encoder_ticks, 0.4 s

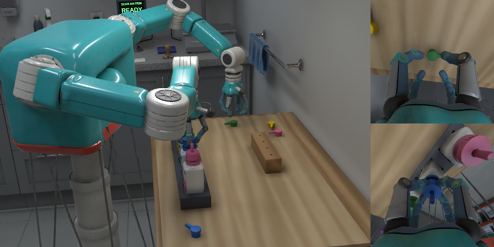R joints 77 23 -70 109 -100 95 85, 333 -10 162, 0 0 -100, -97 -23 0, 28, tips 0 -20 121, 20 0 121, 0 21 121, -21 0 121. L joints 62 84 -86 101 -90 60 -78, 407 461 72, 1 0 -100, -31 -95 0, 48, tips 0 31 123, 31 0 123, 0 -31 123, -31 0 124. Torso joints 534. Base. Camera 609 -1228 730, -21 90 -38, 98 21 -5
2923,2305,1253,3284,909,3128,3020,28,0,-20,121,20,0,121,0,21,121,-21,0,121,2754,3003,1064,3196,1023,2734,1164,48,0,31,123,31,0,123,0,-31,123,-31,0,124,534,0,0,2048

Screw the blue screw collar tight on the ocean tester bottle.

2927,2306,1251,3283,913,3125,2965,13,0,1,109,-9,0,103,0,-9,102,9,0,102,2747,2993,1062,3188,1017,2727,1160,48,0,31,123,31,0,123,0,-31,123,-31,0,124,534,0,0,2048
